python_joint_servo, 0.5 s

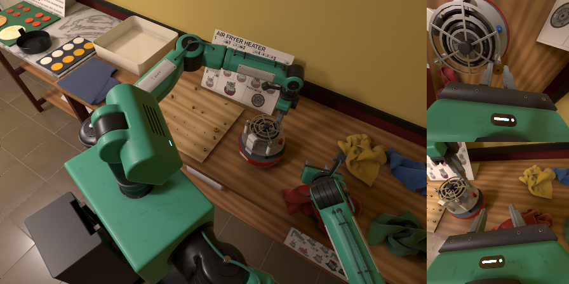R joints 69 69 -68 132 54 -51 39, 567 -216 1101, 69 42 -59, 52 -85 0, 52. L joints 101 12 -107 69 104 -81 166, 696 35 1045, 1 2 -100, 93 37 2, 23. Torso joints 676. Base. Camera -10 -323 1887, 40 43 -81, 74 -67 1
right.servo_j([1.198, 1.196, -1.181, 2.298, 0.949, -0.893, 0.688])
right.gripper.move(0.052)
left.servo_j([1.771, 0.217, -1.862, 1.211, 1.817, -1.420, 2.897])
left.gripper.move(0.023)
torso.move(0.676)
base.move(0.000, 0.000, 0.000)

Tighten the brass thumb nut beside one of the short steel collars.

right.servo_j([1.197, 1.197, -1.181, 2.299, 0.949, -0.893, 0.689])
left.servo_j([1.747, 0.232, -1.816, 1.226, 1.778, -1.433, 2.401])
left.gripper.move(0.000)
